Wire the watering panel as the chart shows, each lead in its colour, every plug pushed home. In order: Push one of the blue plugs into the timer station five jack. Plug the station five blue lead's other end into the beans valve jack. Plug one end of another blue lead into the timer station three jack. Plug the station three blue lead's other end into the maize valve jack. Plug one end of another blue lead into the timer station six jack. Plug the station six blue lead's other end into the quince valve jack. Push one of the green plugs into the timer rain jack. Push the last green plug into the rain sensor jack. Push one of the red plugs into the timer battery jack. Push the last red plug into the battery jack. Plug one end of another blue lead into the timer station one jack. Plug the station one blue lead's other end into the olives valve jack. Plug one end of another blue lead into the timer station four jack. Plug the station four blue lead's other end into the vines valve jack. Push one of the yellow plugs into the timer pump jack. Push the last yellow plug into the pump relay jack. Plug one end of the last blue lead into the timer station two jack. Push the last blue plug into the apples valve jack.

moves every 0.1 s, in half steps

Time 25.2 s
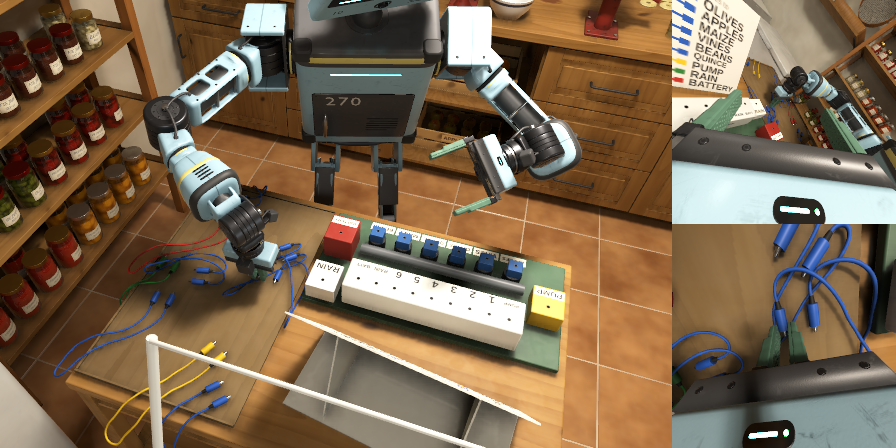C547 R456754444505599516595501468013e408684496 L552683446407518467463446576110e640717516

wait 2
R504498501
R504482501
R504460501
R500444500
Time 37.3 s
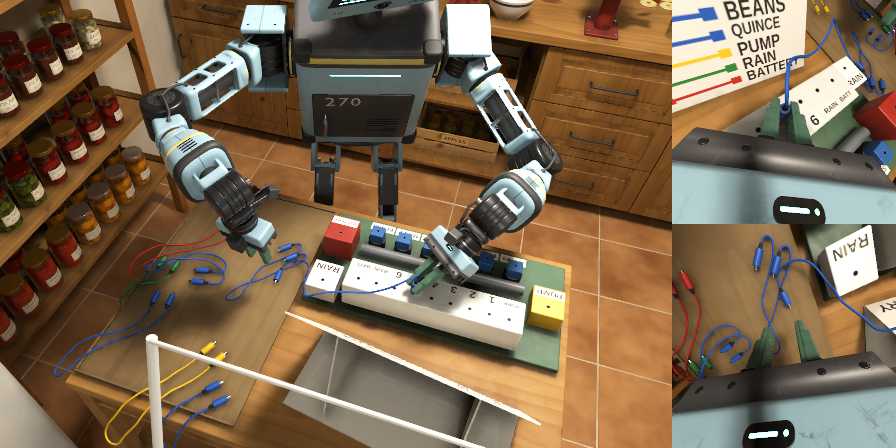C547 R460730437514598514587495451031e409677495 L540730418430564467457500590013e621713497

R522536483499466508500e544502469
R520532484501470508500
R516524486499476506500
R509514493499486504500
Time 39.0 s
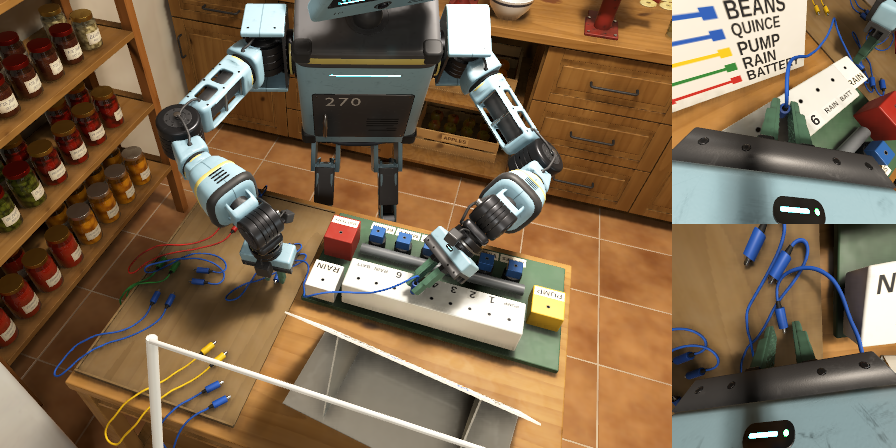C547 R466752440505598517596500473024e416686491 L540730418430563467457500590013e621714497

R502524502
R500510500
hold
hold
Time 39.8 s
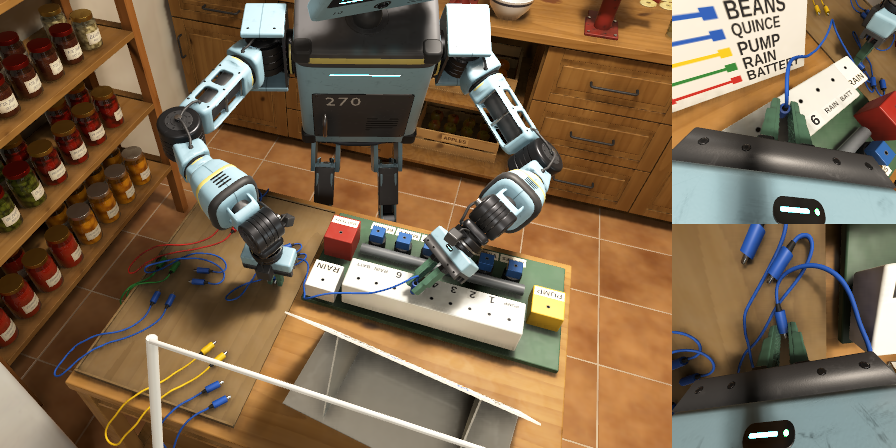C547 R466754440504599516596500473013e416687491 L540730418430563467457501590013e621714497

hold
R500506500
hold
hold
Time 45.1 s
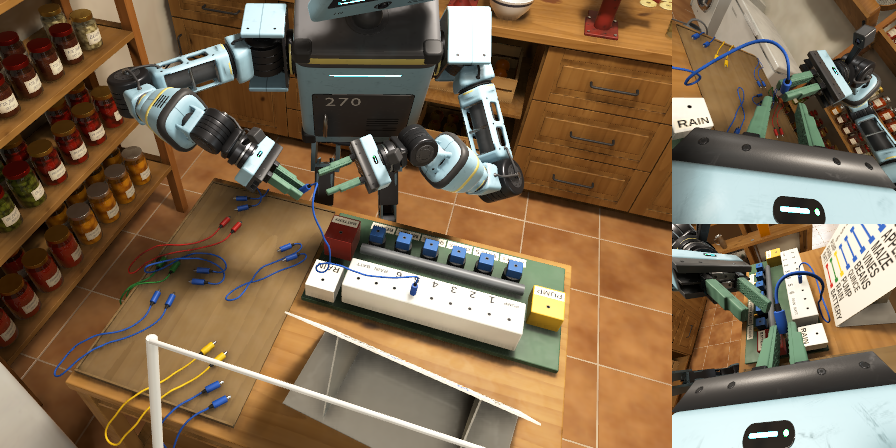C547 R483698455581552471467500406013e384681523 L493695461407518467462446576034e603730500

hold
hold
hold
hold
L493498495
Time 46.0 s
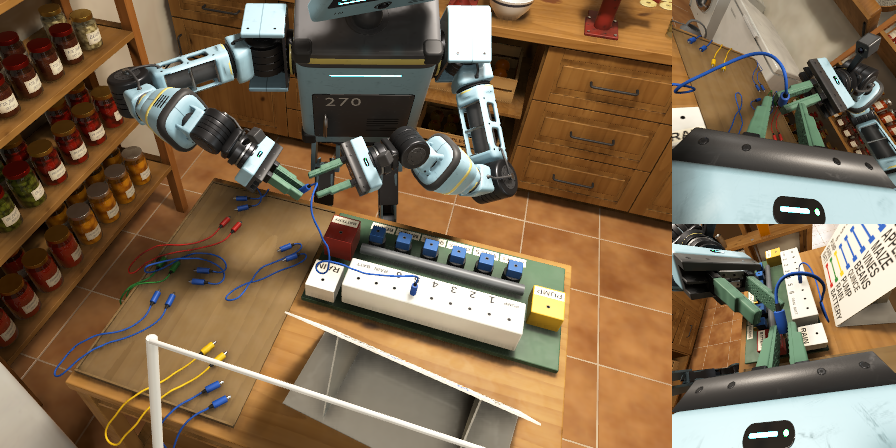C547 R483698455580552471467500406013e384681523 L487693456407518467462447576034e597727496

L470500486
L483502494
L492504499
hold
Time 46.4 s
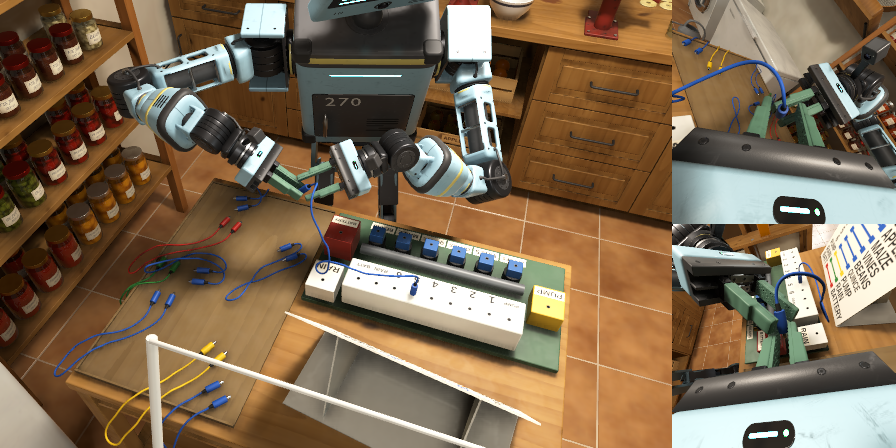C547 R483698455580552471467500406013e384681523 L483693455407518467462447576034e593726495

hold
L500500500500500500466
hold
hold
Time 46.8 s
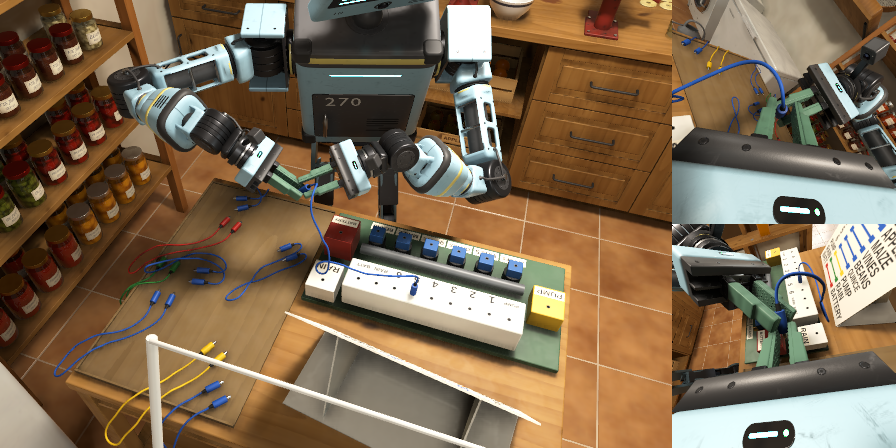C547 R483698455580552471466499406013e384681523 L483693454408518467462447576014e593726495

hold
hold
hold
R500500500502500500515
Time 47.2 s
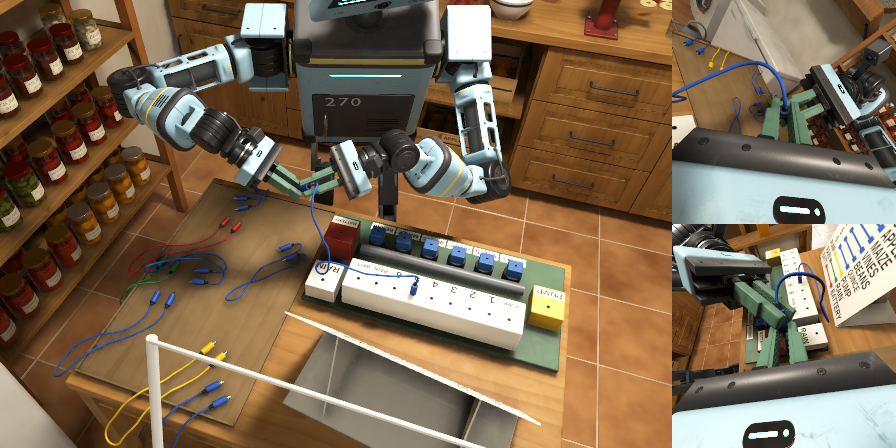C547 R483698455581552471466500406013e383681523 L483693454408518466462446575013e593726495

hold
hold
hold
hold
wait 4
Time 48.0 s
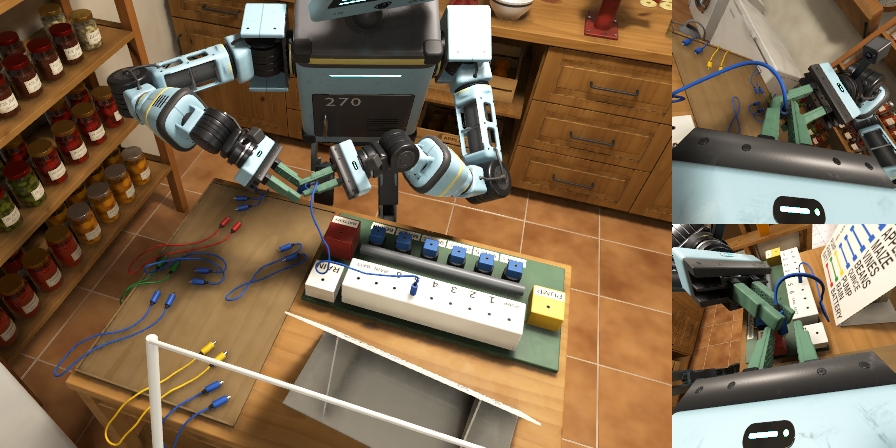C547 R483698455580552472466500406028e384681523 L483693455407518467462447576012e593726495

R485496504500500502503 L508494499
R470492510 L518488498498500498500
R460494515497494506500 L528486502497502494500
R456500517496488512500 L536488505494504487500
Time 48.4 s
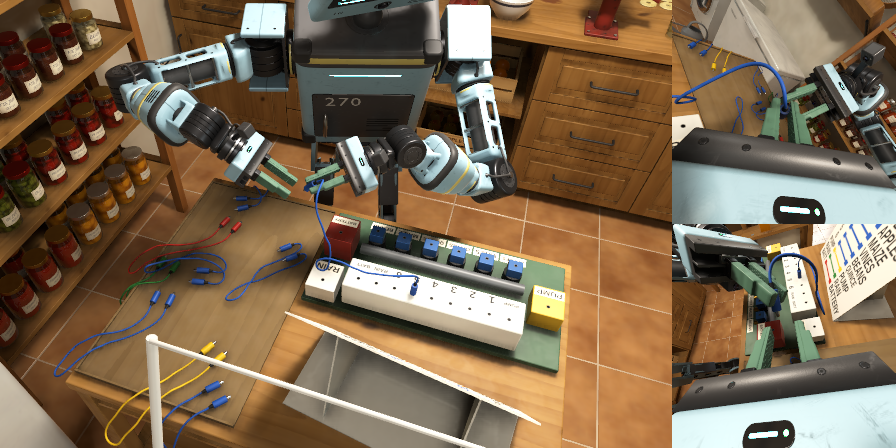C547 R476697457579555473469498405031e381680527 L487691455408521467461449577012e596724494

R464512512497484520500 L538498505491506479500
R477522507497480526500 L533508506487508472500
R485528504496476530500 L533516508486508468500
R486530502496476530500e513488473 L533518508486508466500
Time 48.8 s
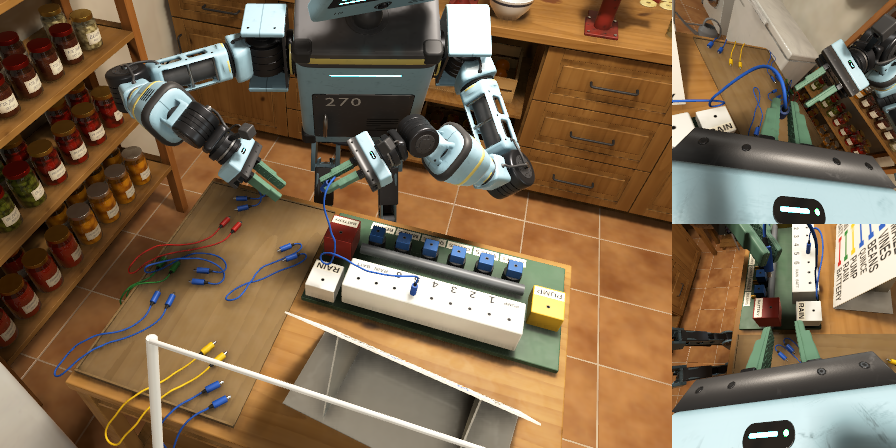C547 R471701459571568483486491401031e382680526 L495693456412537469456466583012e604717491

R485536504498474528500 L533516508486508466500
R483544504499474526500 L533514508484508466500
R483550504499474526500 L533518506484508466500
R483550504499472526500 L533516506486508466500
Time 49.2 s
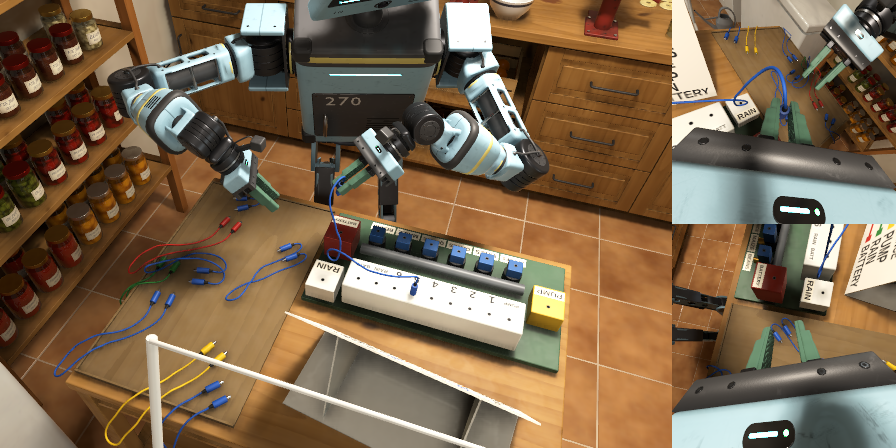C547 R467711460558581495507489401031e385679520 L502697458422555469455487588013e609707489

R483554504501472524500 L537524507488506470500
R485558504501472524500 L543534510489506476500
R483566504501470522500 L555552511494504485500
R483568504503470523500 L561568510499502492500
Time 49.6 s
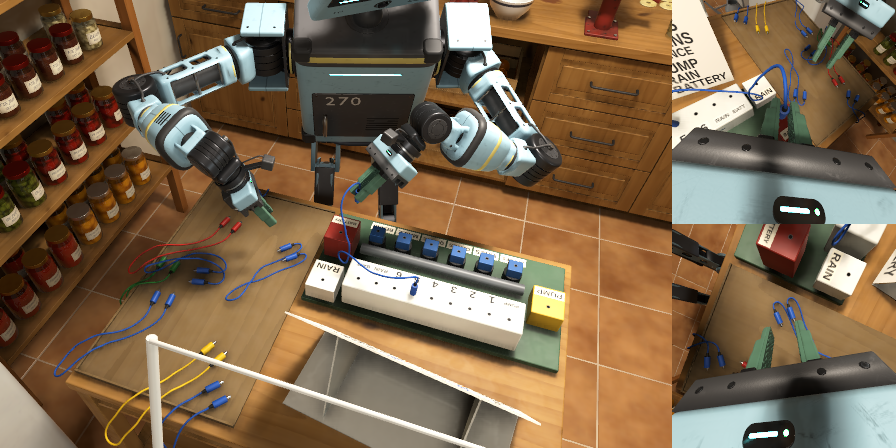C547 R464724461544590508531493405031e389681515 L512706460430564467457499590013e616705491

R485566504503472521500e517508476 L563578510
R488556502502476518500 L557578509e566532555
R490538503502484512500 L541574507e550528549
R494520499501492506500 L524566505e531526538
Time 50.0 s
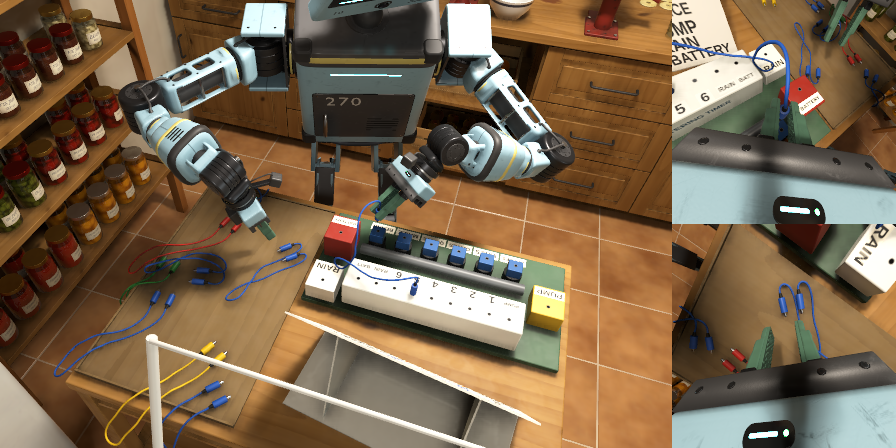C547 R461735461531594515545499411031e392683510 L523722462431564468457500591013e629712502

R496510499 L510552501
L502530498
L500514500
R500500500
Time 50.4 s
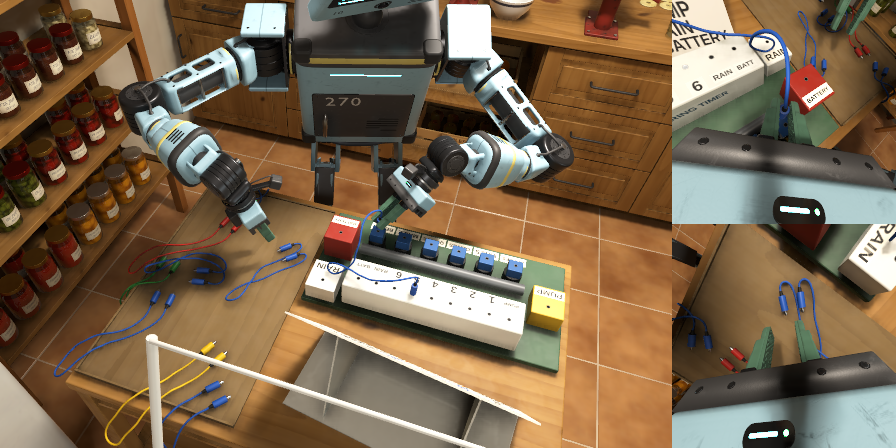C547 R461735461531594515546500411031e393683510 L524728462431564468457500590013e631716505

hold
hold
R508516503500500500495 L501502506498500500500
R515534508500498500500 L502506512
R523554511 L502510516
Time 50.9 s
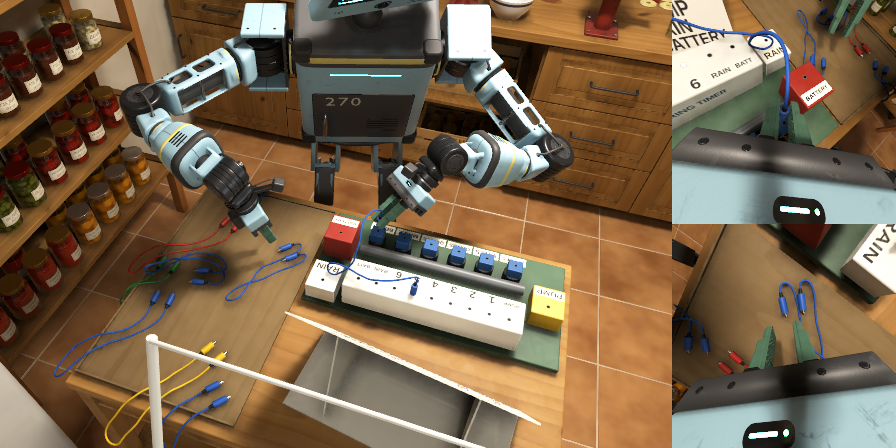C547 R463739462531594516546500411026e393685510 L524729463431564467457500590013e631716506

R525568511500498500500 L502510516
R519566508 L503512510
R509550505 L501514504
R504532501 L500516502
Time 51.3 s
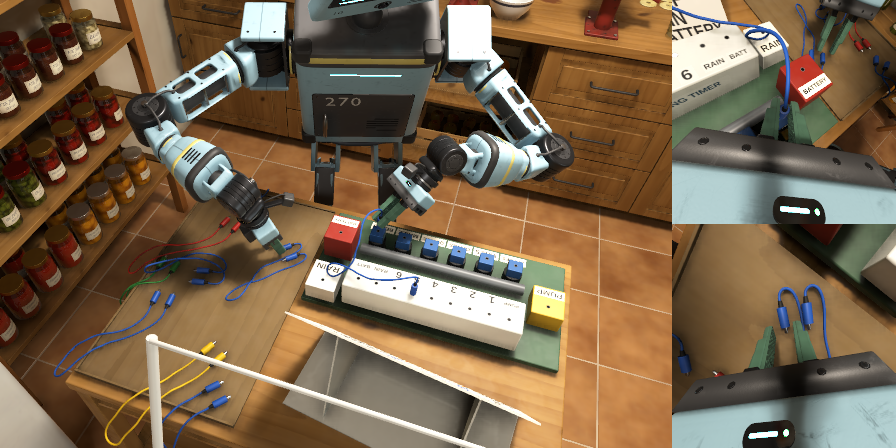C547 R466752464530594516547500412026e395690508 L524731466431564467457500591013e632718508

R502520500500500500474 L500516500
R500510500 L500512500
L502510500
R500504498
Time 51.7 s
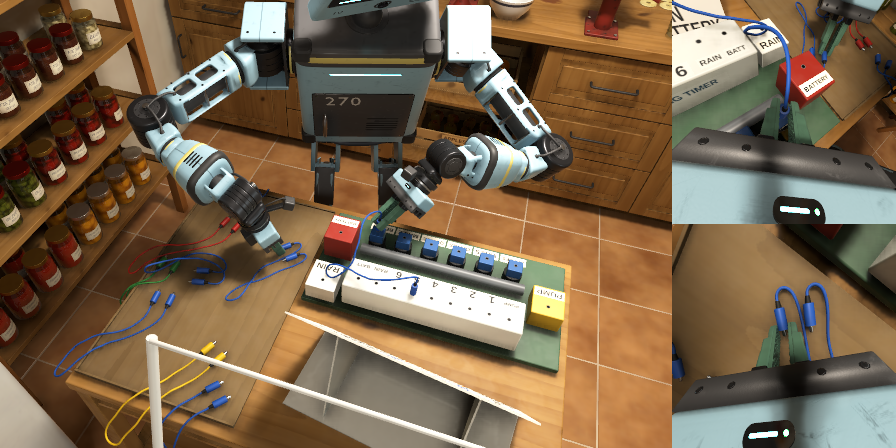C547 R467754464530594516547500412013e396691508 L524733466430563467458501591013e632719509

hold
hold
hold
hold
R500490498 L502508500
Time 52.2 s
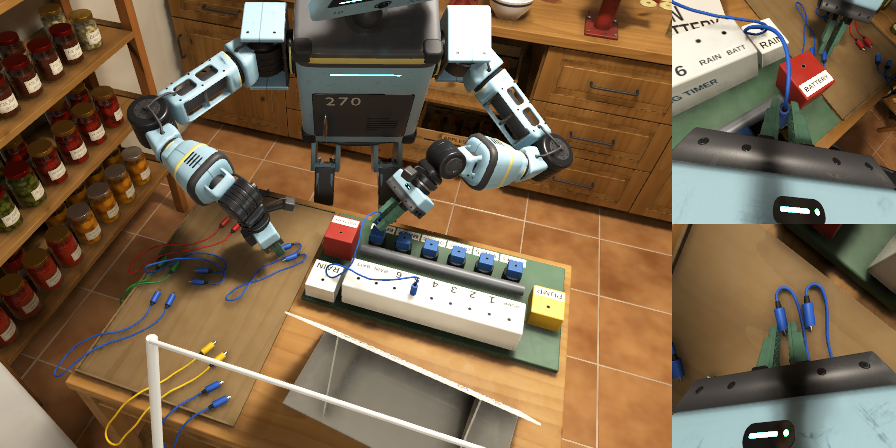C547 R467754464530594516547500412013e396691508 L524733466430563467458500591013e632719509

R500474498 L502510500
R500454500 L502512500
R500446500
R500458500
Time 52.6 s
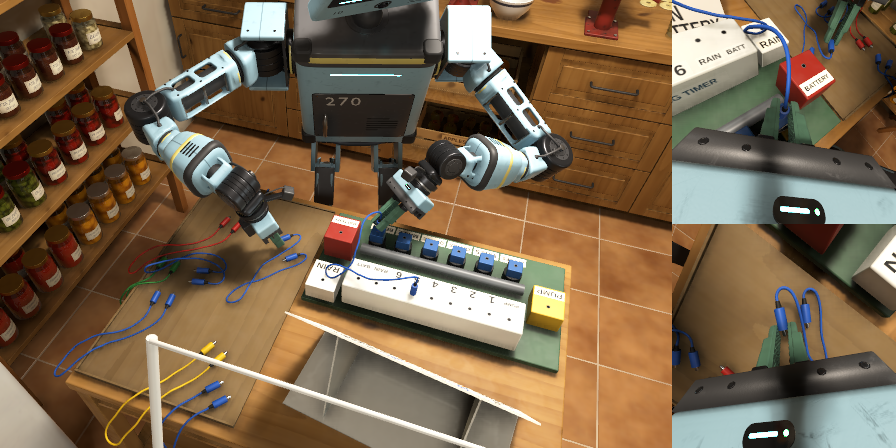C547 R467745464530594516547499412013e395688508 L524733466430563467458501591013e632719509

R500476500e501484496
hold
hold
hold
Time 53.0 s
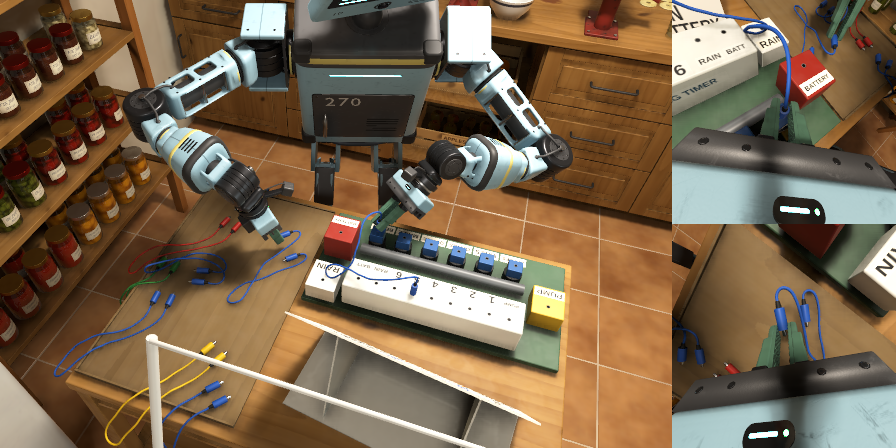C547 R467743464530594516547500412013e395686508 L524734466430563467458500591013e632719509

R502488498499504496500 L502514500
R502472496499510492500 L500516500
R501452494498516486500 L500520500
R501438492497522479500 L500524500
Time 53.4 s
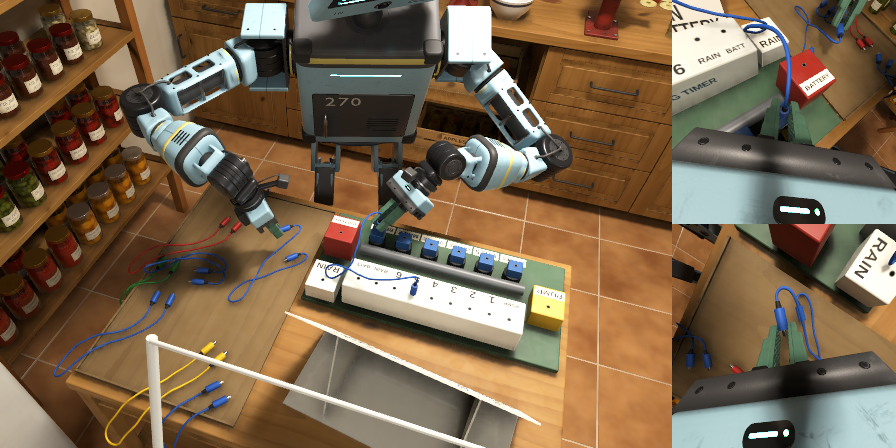C547 R467735463539591511539495408013e392685511 L524735466430563467458501591013e632720510

R503428492497528477500 L500524500
R503424492497528475500 L502518500
R503428490499528476500
R503438490499528474500
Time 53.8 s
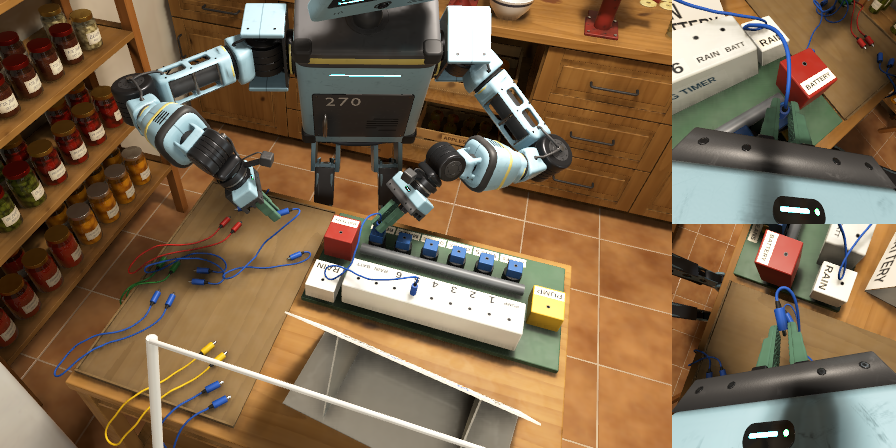C547 R468720461556583500517488402013e387683518 L524735466430563466458501591013e632720510

R503444490499526474500e480488534
R501450490502526472500
R501452490502526472500
R501456490502524472500
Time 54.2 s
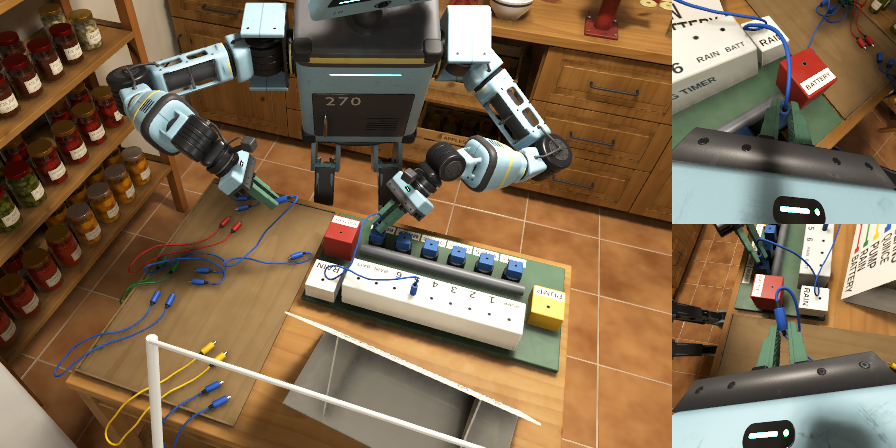C547 R468709460570570488495488401013e383681525 L524735466430563467458501591013e632720510

R501462490502522472500
R501470490504522470500
R501476492504522468500
R501478490504522468500
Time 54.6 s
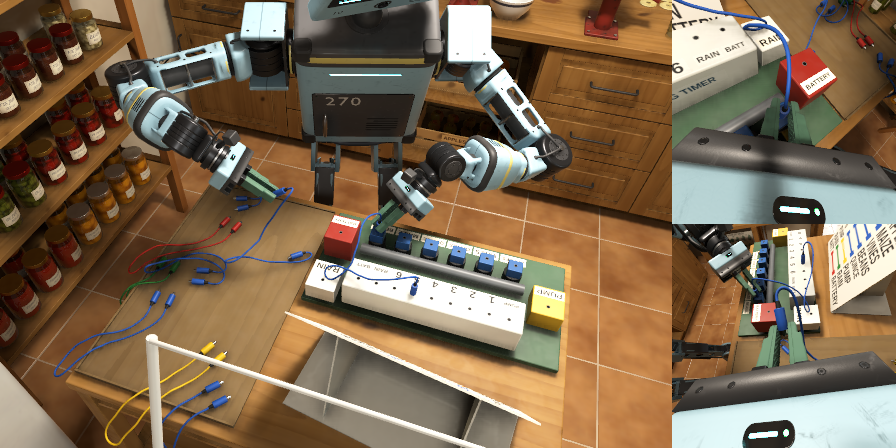C547 R468702458581554476476494403013e379682532 L524735466430563467458501591013e633720510

R507486489504518472500
R516494488503514478500
R522502487502510486500
R526508487501504494500
